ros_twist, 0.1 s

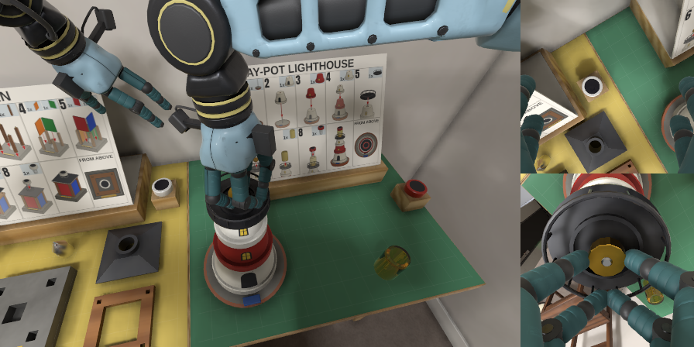R 348 11 1047, -8 -14 -99, 88 -48 0, 24, tips 18 -20 130, 19 20 130, -19 6 129, -19 -6 129. L 532 227 1083, 40 -15 -91, -36 -93 0, 112, tips 18 64 131, 19 -64 131, -19 -64 131, -19 64 131. Base. Camera 133 -1 1331, 67 -2 -74, -3 -100 0

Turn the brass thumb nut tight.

right_twist: {linear: {x: -0.018, y: 0.030, z: 0.000}, angular: {x: -0.01, y: 0.01, z: -2.03}}
right_gripper: {position: 0.010}
right_thumb: {thumb_x: 0.000, thumb_y: 0.000, thumb_z: 0.000}
right_index: {index_x: 0.000, index_y: 0.000, index_z: 0.000}
right_middle: {middle_x: 0.000, middle_y: 0.000, middle_z: 0.000}
right_ring: {ring_x: 0.000, ring_y: 0.000, ring_z: 0.000}
left_twist: {linear: {x: 0.000, y: 0.000, z: 0.000}, angular: {x: 0.00, y: 0.00, z: 0.00}}
left_gripper: {position: 0.112}
left_thumb: {thumb_x: 0.000, thumb_y: 0.000, thumb_z: 0.000}
left_index: {index_x: 0.000, index_y: 0.000, index_z: 0.000}
left_middle: {middle_x: 0.000, middle_y: 0.000, middle_z: 0.000}
left_ring: {ring_x: 0.000, ring_y: 0.000, ring_z: 0.000}
cmd_vel: {linear: {x: 0.000, y: 0.000}, angular: {z: 0.00}}
